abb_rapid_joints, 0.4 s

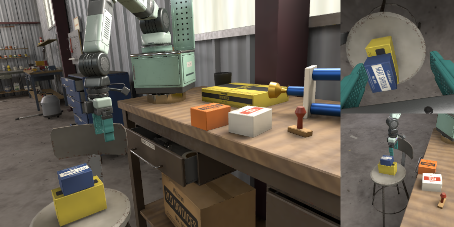R joints -2 65 1 91 -1 24 39, 515 -9 874, 1 0 -100, 59 81 0, 94. Camera 1166 509 1122, -89 -38 -24, -37 92 -8
MoveAbsJ [-1.9,65.4,0.6,90.6,-1.5,23.6,39.4], vmax, fine, tool0;
g_MoveTo 94.0;

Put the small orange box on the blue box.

MoveAbsJ [-12.9,57.3,-0.5,98.5,1.7,24.2,47.5], vmax, fine, tool0;
